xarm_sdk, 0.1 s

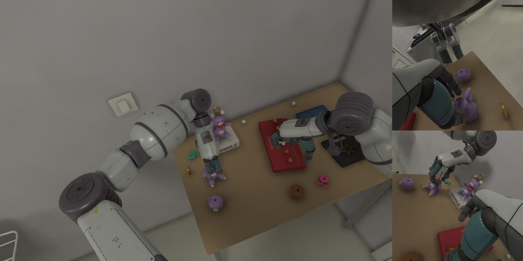R 611 92 163, 0 -1 -100, 46 89 -1, 52, tips 22 6 153, 22 101 150, 8 55 93. L 591 373 86, -2 0 -100, 88 48 -2, 36, tips 22 -28 153, 30 -84 155, 5 -85 155. Base. Camera 128 224 872, 61 22 -76, 15 -98 -16
right.set_servo_cartesian([610.8, 92.0, 162.6, -179.6, 0.3, 152.8])
right.set_gripper_position(369)
right.move_thumb(21.7, 5.6, 153.1)
right.move_index(22.1, 100.7, 150.4)
right.move_middle(8.3, 54.6, 93.0)
left.set_servo_cartesian([590.8, 373.4, 85.9, -179.1, -0.5, 118.5])
left.set_gripper_position(260)
left.move_thumb(21.6, -27.7, 153.4)
left.move_index(29.6, -84.2, 154.6)
left.move_middle(5.2, -84.8, 155.0)
base.move(0.0, 0.0, 0.0)

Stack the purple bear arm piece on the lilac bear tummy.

right.set_servo_cartesian([609.4, 46.2, 129.6, -179.6, 0.3, 144.8])
right.set_gripper_position(280)
right.move_thumb(21.7, 15.6, 147.1)
right.move_index(24.1, 91.7, 134.4)
right.move_middle(8.6, 54.9, 93.6)
left.set_servo_cartesian([590.0, 372.9, 125.9, -179.2, -0.5, 118.5])
left.set_gripper_position(386)
left.move_thumb(21.6, -18.7, 153.4)
left.move_index(29.6, -95.2, 154.6)
left.move_middle(5.2, -95.8, 155.0)
base.move(0.0, -0.2, 0.0)
